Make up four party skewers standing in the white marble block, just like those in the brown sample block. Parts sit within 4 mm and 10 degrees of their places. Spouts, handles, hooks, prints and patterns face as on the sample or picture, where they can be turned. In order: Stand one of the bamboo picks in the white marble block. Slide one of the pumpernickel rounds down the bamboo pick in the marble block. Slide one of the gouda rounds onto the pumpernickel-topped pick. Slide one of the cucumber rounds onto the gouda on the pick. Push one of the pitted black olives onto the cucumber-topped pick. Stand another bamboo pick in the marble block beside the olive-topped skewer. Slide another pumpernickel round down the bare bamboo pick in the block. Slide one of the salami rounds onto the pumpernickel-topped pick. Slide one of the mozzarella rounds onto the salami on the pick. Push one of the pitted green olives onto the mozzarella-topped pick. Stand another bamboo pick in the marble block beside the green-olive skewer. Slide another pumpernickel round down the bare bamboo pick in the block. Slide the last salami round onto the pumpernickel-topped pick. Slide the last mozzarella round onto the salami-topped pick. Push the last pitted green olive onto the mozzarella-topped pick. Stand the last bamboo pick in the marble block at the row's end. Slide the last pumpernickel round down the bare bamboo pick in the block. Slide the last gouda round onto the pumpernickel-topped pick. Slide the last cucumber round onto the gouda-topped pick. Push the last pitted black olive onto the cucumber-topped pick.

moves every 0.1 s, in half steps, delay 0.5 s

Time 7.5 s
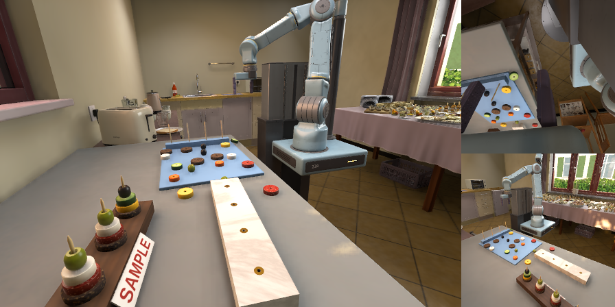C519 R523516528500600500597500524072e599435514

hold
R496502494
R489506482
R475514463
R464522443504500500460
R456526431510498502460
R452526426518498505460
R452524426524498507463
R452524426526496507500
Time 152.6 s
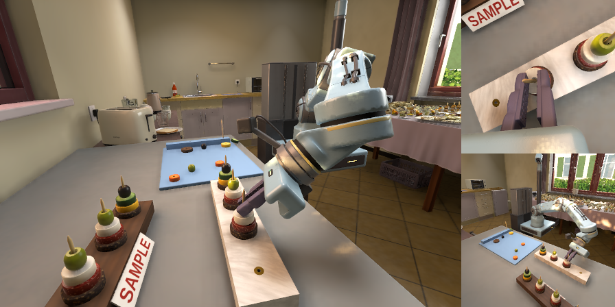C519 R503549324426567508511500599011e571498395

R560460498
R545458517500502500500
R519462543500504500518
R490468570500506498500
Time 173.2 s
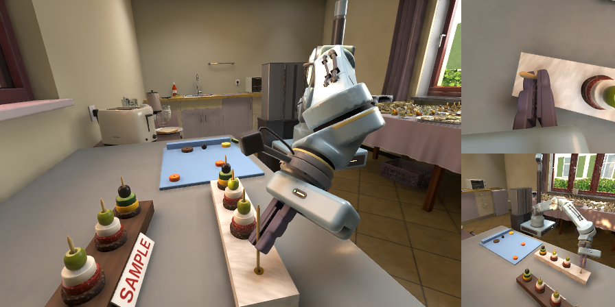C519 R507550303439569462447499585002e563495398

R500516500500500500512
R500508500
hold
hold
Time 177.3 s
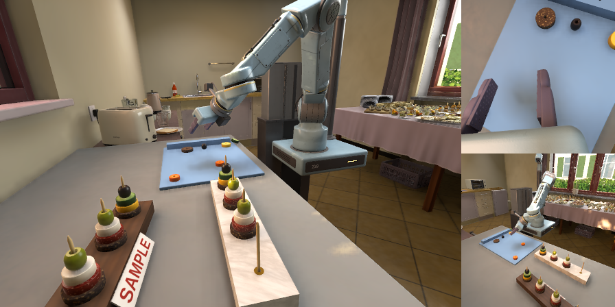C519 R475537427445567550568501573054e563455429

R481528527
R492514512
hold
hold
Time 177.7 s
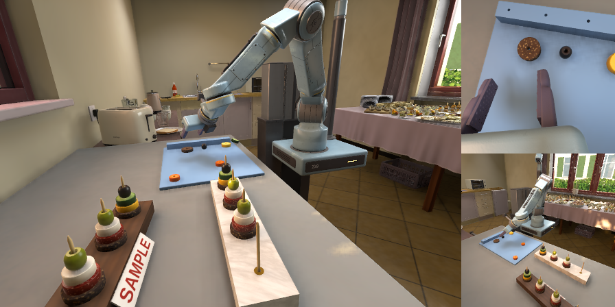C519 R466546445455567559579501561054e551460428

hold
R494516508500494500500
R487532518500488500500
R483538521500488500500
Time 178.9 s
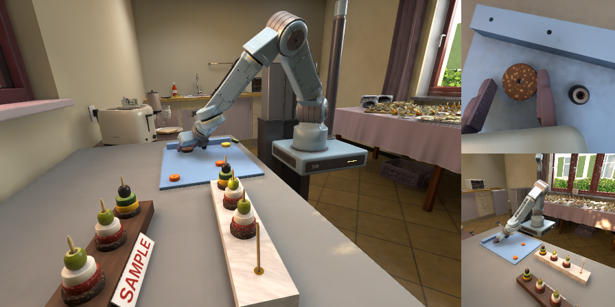C519 R458561456451567556576500566054e541469425

hold
hold
hold
hold
hold
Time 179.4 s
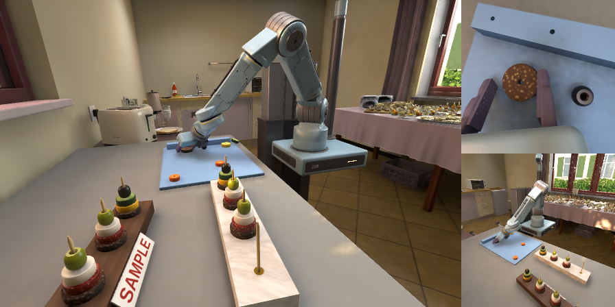C519 R457562456451567556575500566054e540470425

hold
R500500500500500500497
hold
hold
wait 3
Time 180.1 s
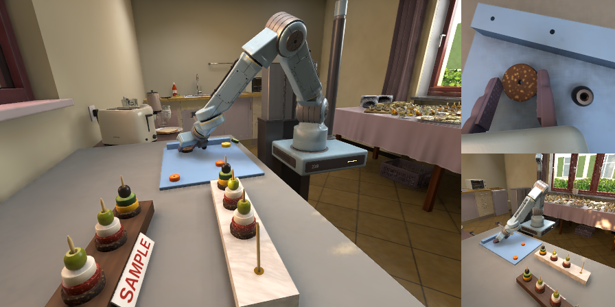C519 R457562456451567556575500566046e540470425

R504486494
R513468484
R523444471500498500500
R529426459500494500500
R536420447500490500500
R538426439500486500500
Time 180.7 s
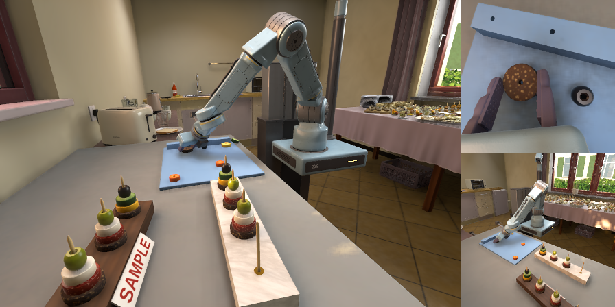C519 R457562456451567556575500566043e540470425

R538436429502480500500
R539442421502476500500
R539452415500476500500
R537462411500476500500
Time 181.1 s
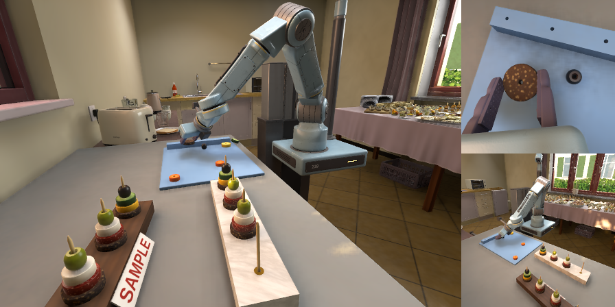C519 R462550450450567555574501567043e548462429

R537474405500476500500
R535486403500476500500
R533492401500476500500
R533498401500474500500e527510477
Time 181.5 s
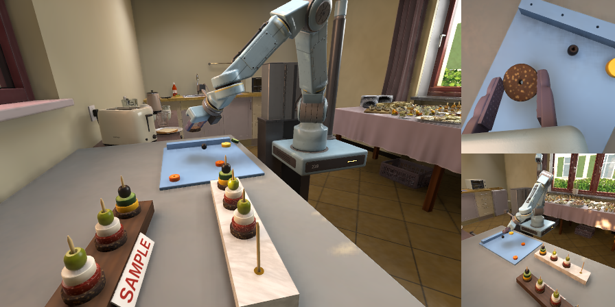C519 R470536434442567547564500577043e561453433

R535500399500474500500
R535500399500476500500
R533500401500476500500
R533500401500474500500
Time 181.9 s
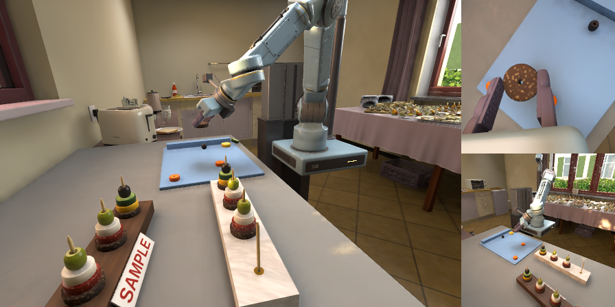C519 R478529414435567536548500587043e569450433

R533500401498474500500
R533500399498476500500
R533500401500476500500
R533500401500474500500
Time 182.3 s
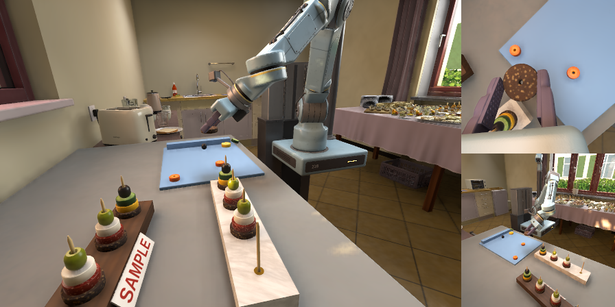C519 R486529392429567523531500595043e574453428

R533500401500474500500
R533500401500476500500
R533500401500476500500
R535500401498474500500
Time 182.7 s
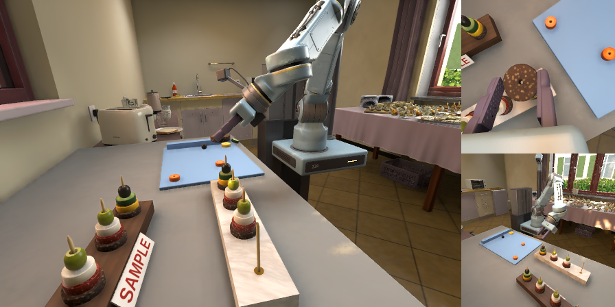C519 R494529370426567509512500599043e576457422

R533504401498476500500
R533506401500480500500
R533510403500484500500
R531514409500488500500
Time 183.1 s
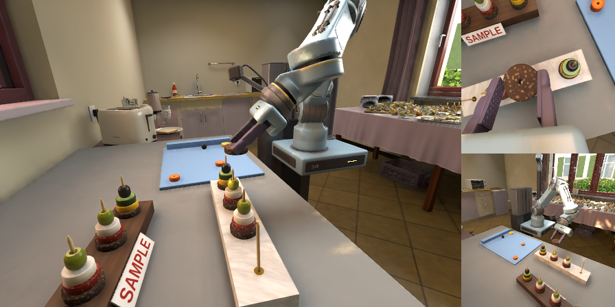C519 R501529348426567495493499600043e576463416

R522520435
R513522462
hold
R500502496
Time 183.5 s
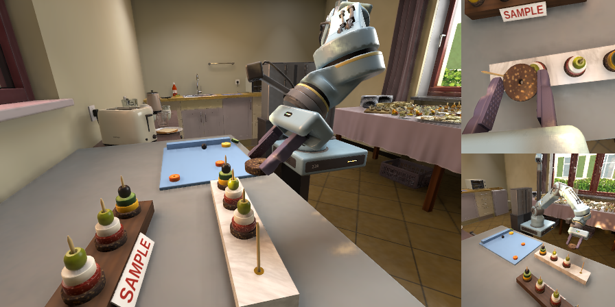C519 R509530326428567483476500597043e575473408

hold
hold
hold
R498500500
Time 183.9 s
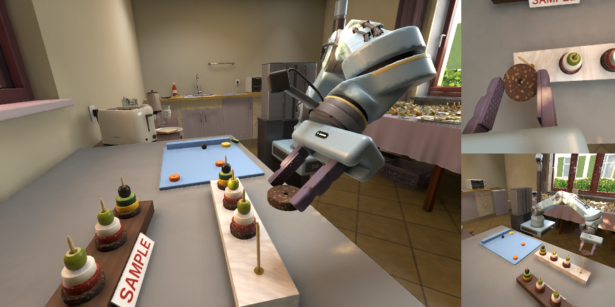C519 R514534311429567479471499596043e574487399

R480502491
R460502485
R452506484
R462508487
R478516491
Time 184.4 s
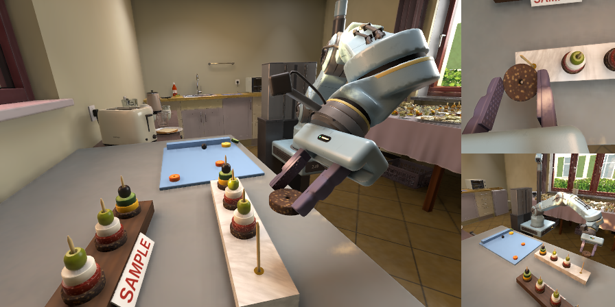C519 R514534310429567479471499596043e574488399

R494520496
R502516500
R502514502498500500510
hold
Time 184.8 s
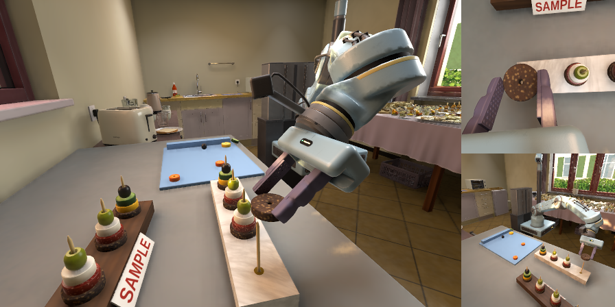C519 R508535308429567479471499596043e568495397

hold
hold
R500496500
R498480502
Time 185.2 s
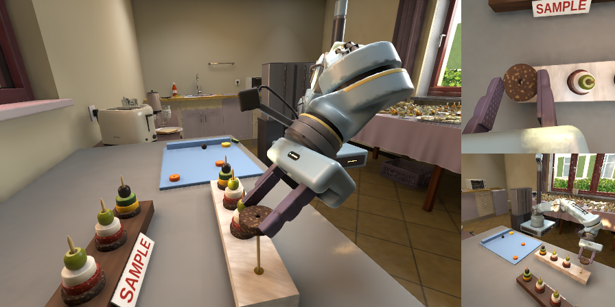C519 R505539307429567479471499596043e566499396

R498464504500500500463
R502474492
R507498476
R509510472
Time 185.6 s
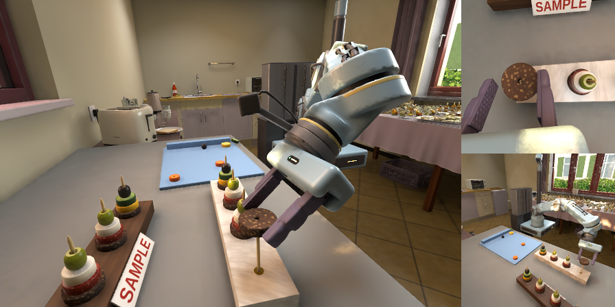C519 R505539307429567478471500596053e567498396

hold
R502502496
R500500500500498500496
hold
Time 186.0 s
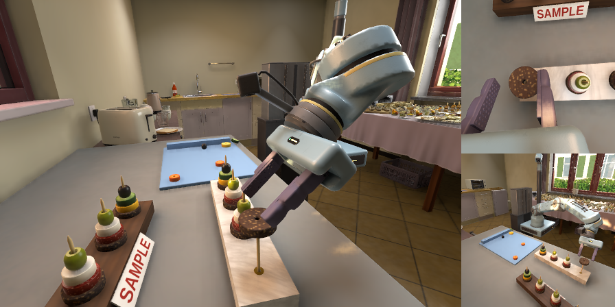C519 R506534307429567478471500596045e566498396

hold
hold
hold
hold
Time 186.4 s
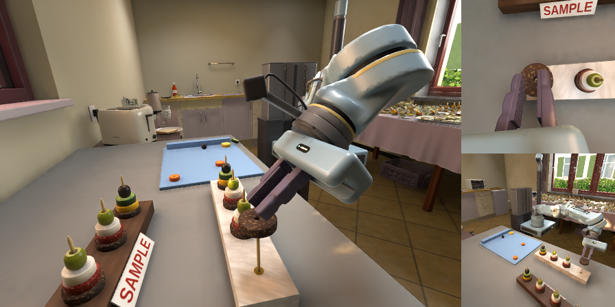C519 R507535303429567478471500596016e564510393

hold
R500510500
R500522500
R500542502
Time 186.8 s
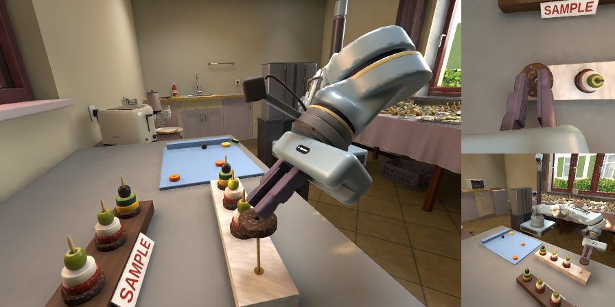C519 R507535303429567478470500595012e564508393

R502560502
R502572504
R500574502
R500554502
R500534502
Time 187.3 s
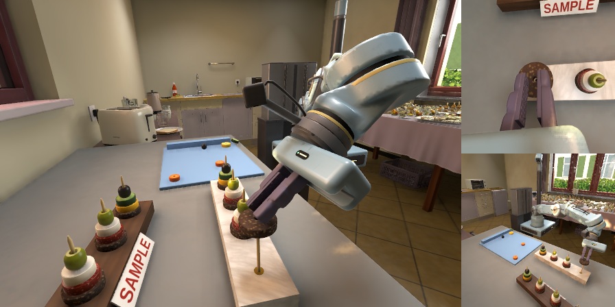C519 R507538303429567478470500595012e565508393

R500514502
R500504500
hold
hold
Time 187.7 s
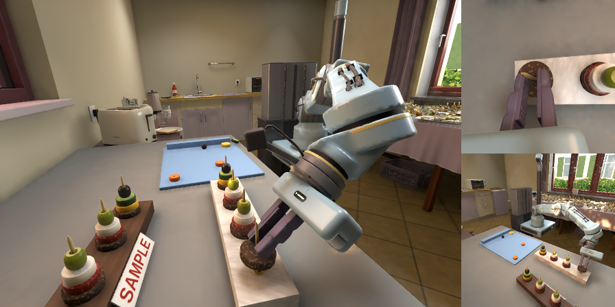C519 R507551304429567477470500595012e567507393

R512492502
R524482509
R531474517
R527476529500502502500
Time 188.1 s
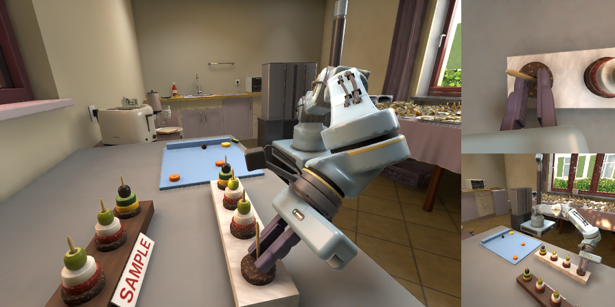C519 R507555304429567478470500595012e567508393

R520484549500506502500
R512490570500508500535
R501494586500512500500
R499498594500520500500
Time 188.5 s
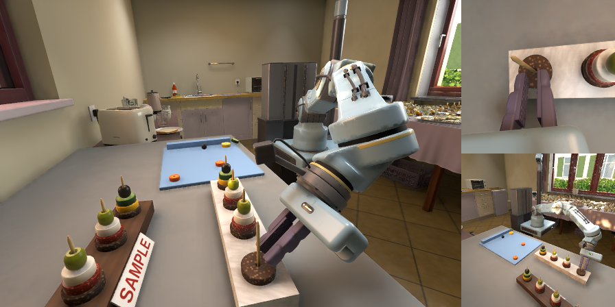C519 R510553305429567477470500595012e569504393

R497502598502526500500
R495502600502530502500
R495502600500532502500
R495502598500532502500
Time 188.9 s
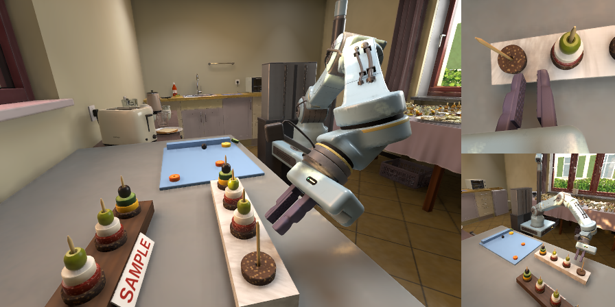C519 R514549318428566480474500597021e577488398

R495500598502530502500
R495502600502530502500
R495502598502532502500
R493502596502532502500
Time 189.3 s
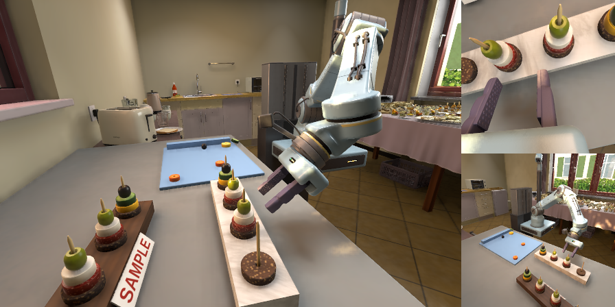C519 R513549339425566495493500600047e583477405

R495502598502530502500
R495502598500530502500
R493502596500532502500
R493502596502532500500
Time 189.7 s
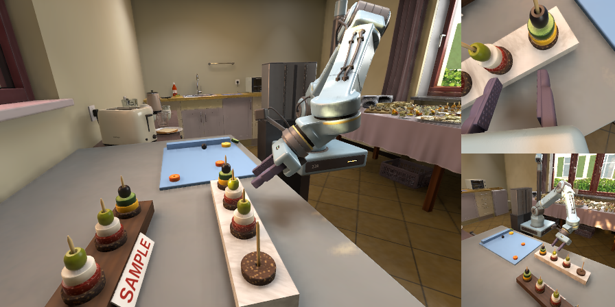C519 R511550361425565512516501599047e587470409

R495502598502530500500
R495502598502530502500
R495500596502530502500
R495502596502530502500
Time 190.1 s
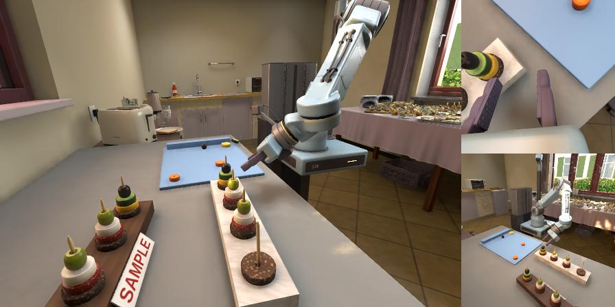C519 R510550382428564529538501592047e589465413

R495502596502530502500
R493502598502530500500
R489502598502530500500
R489504596502530502500
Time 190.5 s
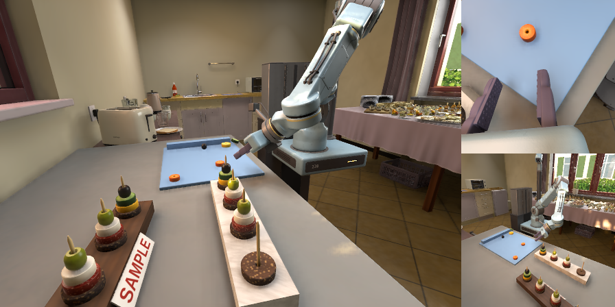C519 R509550404437563545559501581047e587461417

R487504596502530502500
R483504598502528500500
R479508595502522500500
R475508593500516500500
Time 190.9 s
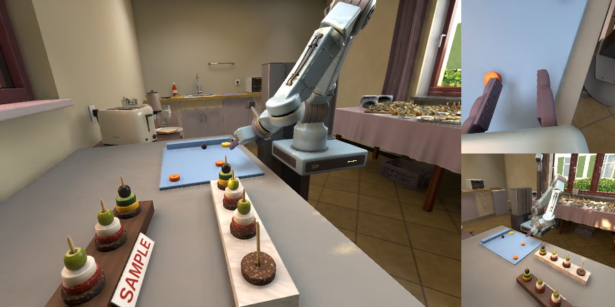C519 R507551426448562559576501565047e583459420

R478508575500508500500
R482506551
R491504526
R496500510
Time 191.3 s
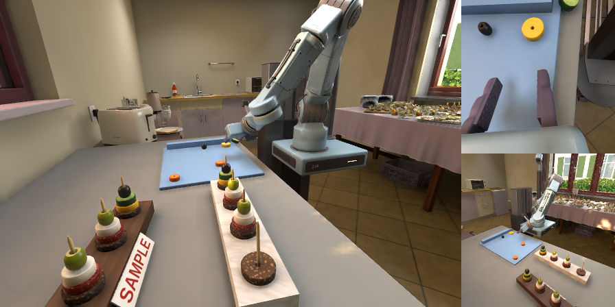C519 R504552447462561570588501548047e576458422

R498500500500500500500
hold
hold
R498510506500502500500
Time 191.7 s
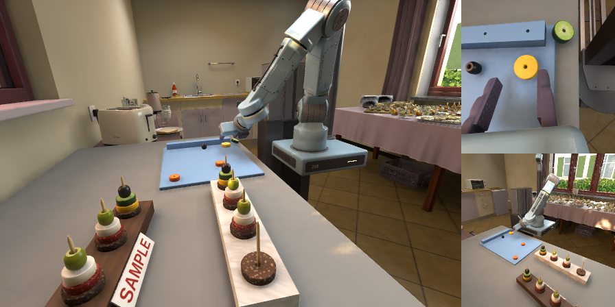C519 R499553462465560572590501543047e568459423

R492526514500504500500
R489534520500504500500
R491534520500504500500
R492526514
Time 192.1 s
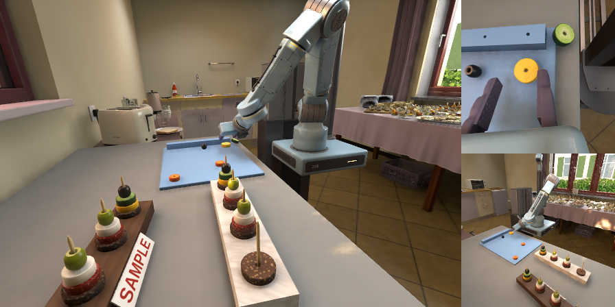C519 R499553462466560572590501543047e567459423

R490514506
R492504500
hold
R500500500
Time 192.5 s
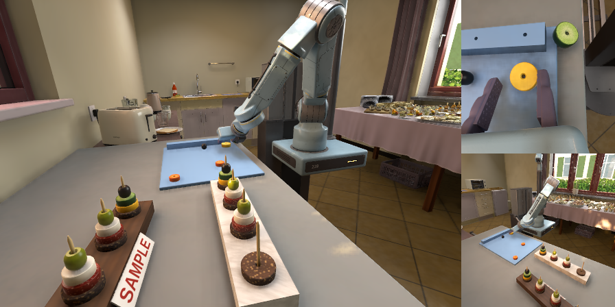C519 R497559466467560573592501540047e564463420

hold
R500500500500500500488
hold
hold
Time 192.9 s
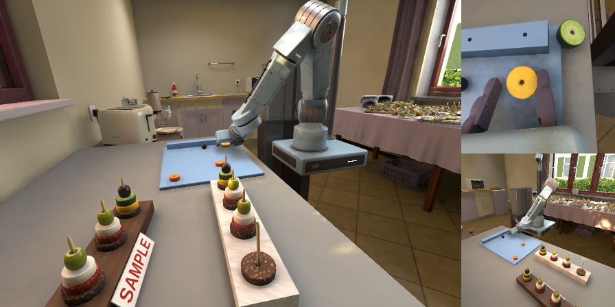C519 R495562467468560573592501540047e560466418

hold
hold
R500500500500500500491
hold
hold
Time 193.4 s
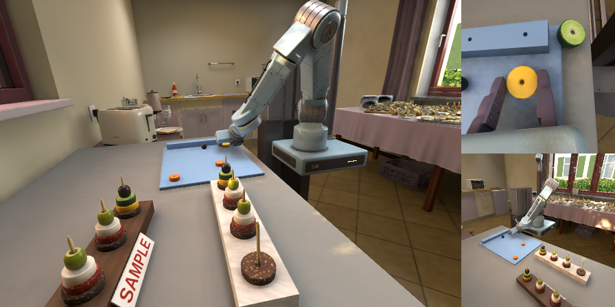C519 R496562467468560573592501540039e560466418

hold
hold
R504488492
R507472480
R511456458500496500500
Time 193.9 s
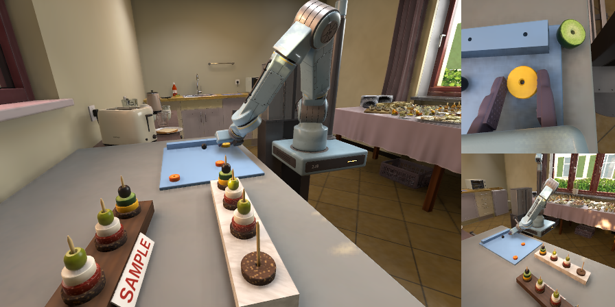C519 R496562467468560573592501540038e560466418

R514448436500492500500
R515450420500486500500
R513458412500480500500
R511470410500474500500
R511478410500470500500
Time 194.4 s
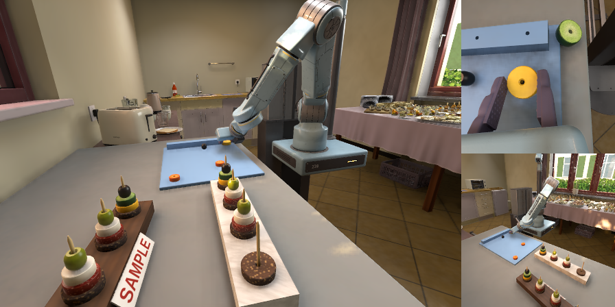C519 R497558464468560573592501540038e562463420

R509484410500468500500e542500493
R507486410500468500500e538502491
R507490410500468500500e528504493
R507492410500468500500e524504495
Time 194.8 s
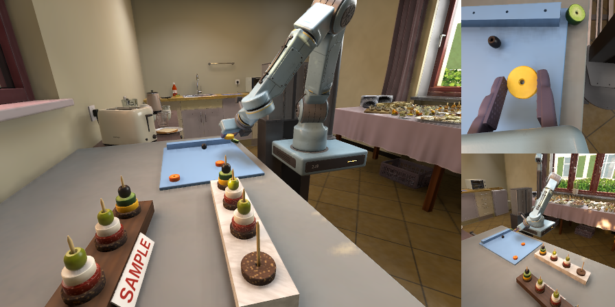C519 R500547446459561568586501551038e573456424

R509492410500468500500e522506493
R509492408500468500500e518506493
R507492410500468502500
R507492408500466500500
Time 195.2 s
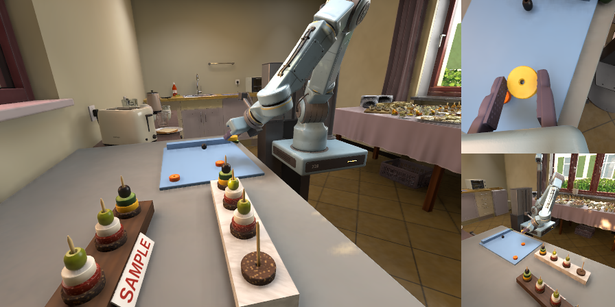C519 R502544425444561556571501570038e582455424

R507492408500468500500
R507492408500468500500
R509494408500466500500
R509492410498468500500
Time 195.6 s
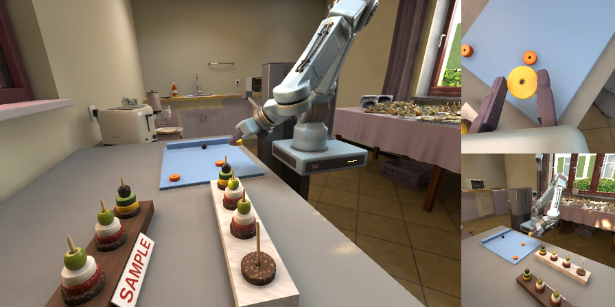C519 R504542405432560541552501585038e586457422

R507492410498468500500
R507492410500468500500
R509492408500466500500
R509492406500466500500
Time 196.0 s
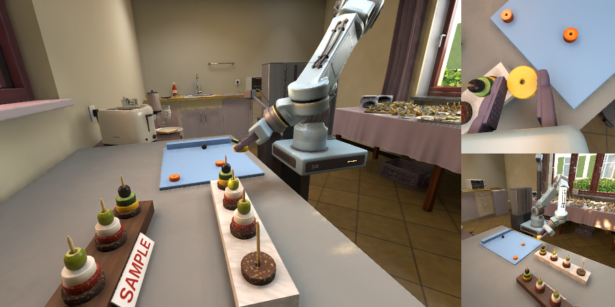C519 R505540385424560523529500596038e589459420

R507492408498468500500
R507492410498468500500
R509492408500468500500
R509492408500468500500
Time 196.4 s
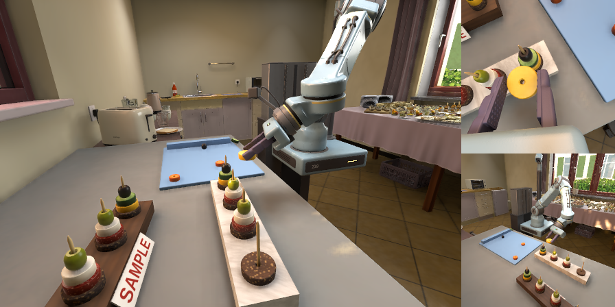C519 R507539365420560504505500600038e589461417

R509492406500468500500
R507492404498470500500
R507492402498478500500
R507492408500486500500
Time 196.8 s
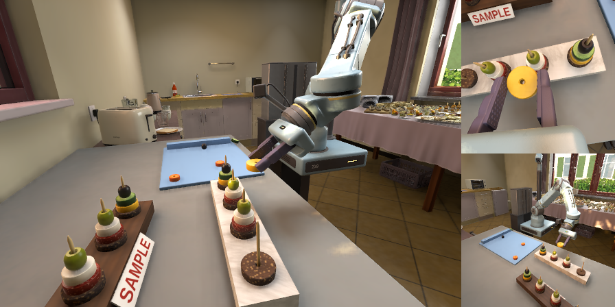C519 R509537345422560484480500598038e586464414

R506494432500492500500
R503496458
R503496480
R500500494
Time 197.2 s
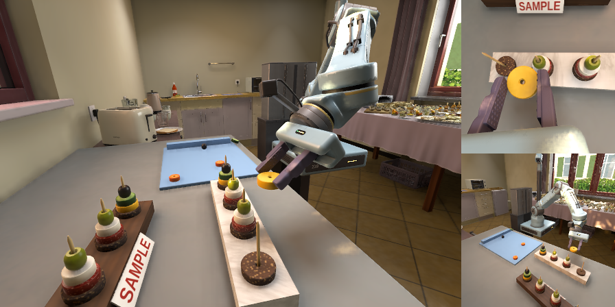C519 R511535324427560468459499591038e581470410

hold
hold
R480502489
R461502481
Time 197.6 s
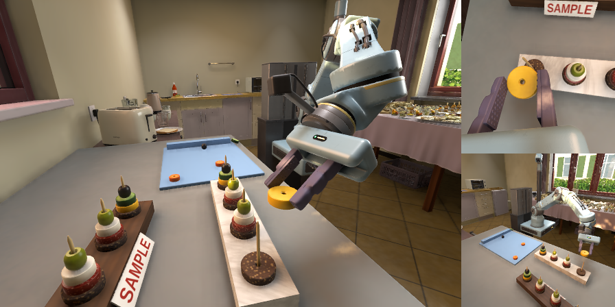C519 R513534311429560464455499589038e576479404

R457508479
R467510481
R482514487
R494520498
R502536502
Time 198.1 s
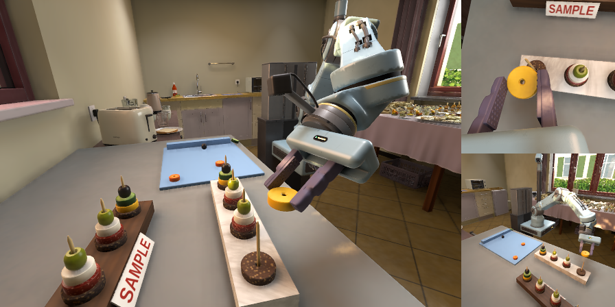C519 R512534310429560464455499589038e574481402

R502554502
R502570502
R502572504
R500554504
